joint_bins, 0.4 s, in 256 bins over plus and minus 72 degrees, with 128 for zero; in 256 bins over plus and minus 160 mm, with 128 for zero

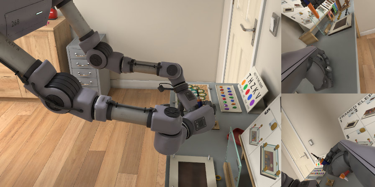R joints 39 -8 44 86 -57 -30, 638 72 193, -13 96 -26, 93 21 29, 8, tips 15 34 124, 21 58 125, 5 57 125, -12 43 56, -28 40 51. L joints 22 5 65 34 -59 -51, 577 233 2, 4 -3 -100, -76 64 -5, 11, tips 15 -28 108, 23 -65 110, 5 -43 74, -11 -40 66, -27 -37 59. Torso joints 632. Base. Camera 705 -779 712, -27 83 -49, 96 29 -3

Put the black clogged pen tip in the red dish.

128 128 128 128 128 128 0 128 128 128 128 128 128 128 128 128 128 128 128 128 128 128 127 129 143 126 117 136 19 129 125 127 128 131 126 128 128 127 128 128 128 128 128 128 128 128 128 128
